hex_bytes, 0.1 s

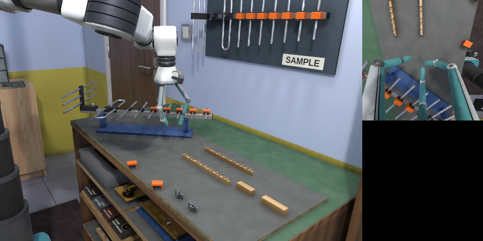R -41 341 996, 2 100 2, -100 2 -9, 30, tips 0 -42 200, 10 6 200, -10 5 200. Base. Camera 453, 1 32 95, 100 -2 0

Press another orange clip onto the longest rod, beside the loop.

8B88C184C7FC7F87CED3A800800800800800800800800800800800800
